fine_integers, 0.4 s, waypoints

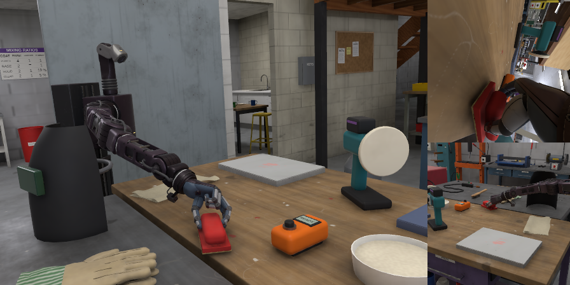R 612 -645 33, 27 -77 -58, 94 33 0, 41, tips 12 10 105, 20 65 106, 6 63 105, -8 34 49, -18 34 44. Camera 785 -1381 363, -21 96 -18, 98 20 -6
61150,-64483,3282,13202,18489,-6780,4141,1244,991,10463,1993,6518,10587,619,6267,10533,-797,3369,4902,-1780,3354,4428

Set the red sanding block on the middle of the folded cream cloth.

61085,-64448,8104,13206,18481,-6784,2676,1573,4307,9566,1788,4571,10084,483,4622,9936,-896,3539,4717,-1776,3460,4263
